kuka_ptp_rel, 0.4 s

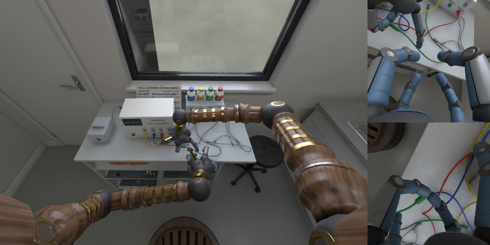R joints 21 72 -110 93 70 -70 91, 609 27 906, 0 3 -100, 97 -23 -1, 0, tips 0 -9 163, 116 0 177, 0 9 163, -116 0 177. L joints 44 27 -121 126 -25 -93 -123, 482 -99 998, 76 -15 -64, 58 -29 76, 57, tips 0 38 179, 38 0 179, 0 -38 179, -38 0 179. Torso joints 505. Base. Head 0 50. Camera 114 1 1744, 64 0 -77, 0 -100 0

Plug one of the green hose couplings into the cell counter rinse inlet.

R: PTP_REL {A1 11.90, A2 -1.17, A3 4.28, A4 4.20, A5 6.31, A6 4.72, A7 -1.80}
R: SET_thumb({thumb_x 0.0, thumb_y 7.2, thumb_z -7.1})
R: SET_middle({middle_x 0.0, middle_y -10.0, middle_z -11.0})
L: PTP_REL {A1 0.11, A2 0.10, A3 -0.12, A4 0.02, A5 0.05, A6 0.07, A7 0.10}
L: GRIP(56.4)
